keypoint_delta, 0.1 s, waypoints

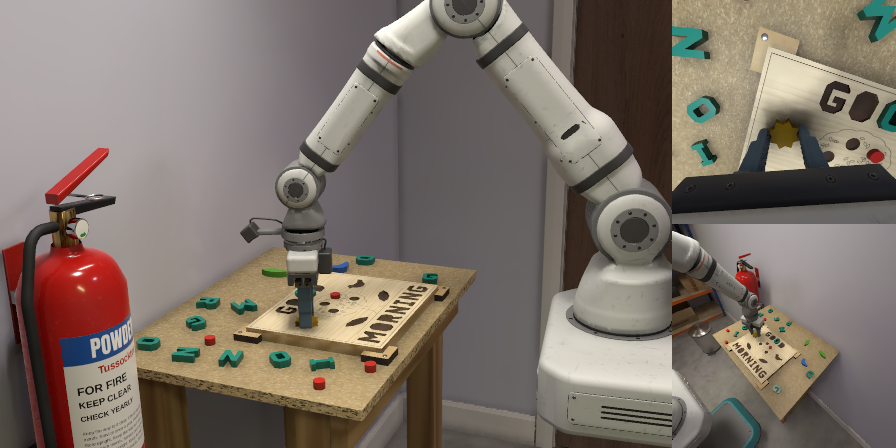R -65 544 1296, 0 100 0, 3 0 100, 36. Base. Camera 579, -1 29 96, 100 3 0

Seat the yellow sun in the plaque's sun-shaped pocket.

R500503500500499508500499490 B500500500
